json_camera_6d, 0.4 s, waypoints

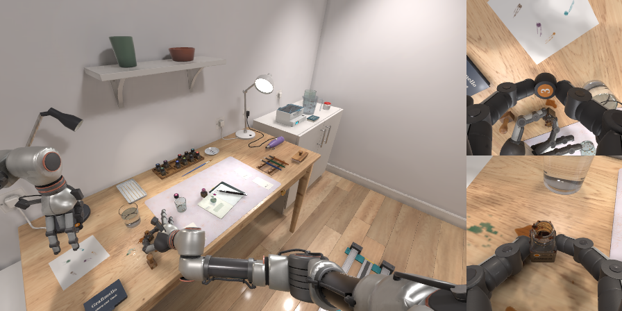R -311 301 748, -79 17 58, 39 -60 70, 18, tips 0 -20 144, 23 98 133, 0 16 146, -23 99 133. L -481 213 617, 0 84 54, -23 -52 82, 15, tips 0 18 144, 23 -78 145, 0 -15 146, -23 -78 145. Base. Camera 1423, 0 -85 -53
{"right": {"position": [-0.311, 0.301, 0.748], "rotation": [-0.469, -0.783, -0.408, 0.387, -0.597, 0.702], "gripper": 0.018, "thumb": [0.000, -0.020, 0.144], "index": [0.023, 0.098, 0.133], "middle": [0.000, 0.016, 0.146], "ring": [-0.023, 0.099, 0.133]}, "left": {"position": [-0.481, 0.213, 0.617], "rotation": [-0.973, 0.125, -0.192, -0.229, -0.521, 0.822], "gripper": 0.015, "thumb": [0.000, 0.018, 0.144], "index": [0.023, -0.078, 0.145], "middle": [0.000, -0.015, 0.146], "ring": [-0.023, -0.078, 0.145]}, "base": [0.000, 0.000, 0.000]}

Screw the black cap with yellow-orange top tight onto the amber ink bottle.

{"right": {"position": [-0.311, 0.300, 0.747], "rotation": [-0.469, -0.783, -0.408, 0.387, -0.598, 0.702], "gripper": 0.002, "thumb": [0.000, 0.011, 0.127], "index": [0.023, 0.087, 0.140], "middle": [0.000, -0.029, 0.114], "ring": [-0.023, 0.090, 0.139]}, "left": {"position": [-0.478, 0.213, 0.618], "rotation": [-0.973, 0.125, -0.192, -0.229, -0.521, 0.822], "gripper": 0.000, "thumb": [0.000, 0.000, 0.137], "index": [0.023, -0.078, 0.145], "middle": [0.000, 0.013, 0.131], "ring": [-0.023, -0.078, 0.145]}, "base": [0.000, 0.000, 0.000]}
